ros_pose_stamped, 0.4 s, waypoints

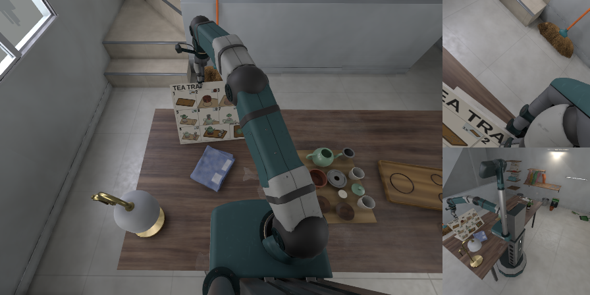R 675 268 258, -50 2 -87, 87 5 -50, 1, tips 15 38 125, 22 53 126, 5 55 125. Base. Head 0 60. Camera 7 173 848, 50 0 -87, 0 -100 0
pose: {position: {x: 0.6751, y: 0.2683, z: 0.2578}, orientation: {x: -0.667, y: -0.699, z: 0.170, w: 0.194}}
gripper: {position: 0.0011}
thumb: {thumb_x: 0.0147, thumb_y: 0.0380, thumb_z: 0.1252}
index: {index_x: 0.0219, index_y: 0.0532, index_z: 0.1264}
middle: {middle_x: 0.0046, middle_y: 0.0551, middle_z: 0.1251}
base: {forward: 0.0000, left: 0.0000, turn_left: 0.000}
head: {pan: 0.002, tilt: 1.047}

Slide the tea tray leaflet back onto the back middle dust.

pose: {position: {x: 0.6747, y: 0.2686, z: 0.2576}, orientation: {x: -0.668, y: -0.698, z: 0.170, w: 0.193}}
gripper: {position: 0.0326}
thumb: {thumb_x: 0.0148, thumb_y: 0.0235, thumb_z: 0.1242}
index: {index_x: 0.0210, index_y: 0.0707, index_z: 0.1251}
middle: {middle_x: 0.0046, middle_y: 0.0703, middle_z: 0.1250}
